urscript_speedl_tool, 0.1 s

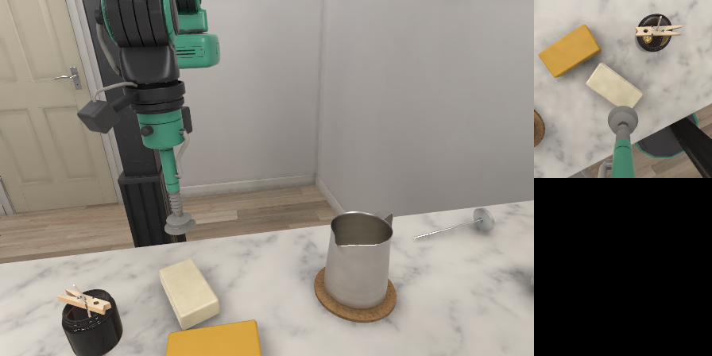R -134 253 388, 1 100 1, -96 0 29, 40. Camera 360, -1 42 91, 100 3 0

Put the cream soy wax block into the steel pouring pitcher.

speedl(in_tool([0.016, -0.003, 0.089, 0.00, 0.00, 0.00]), a=5)
rq_move(0)
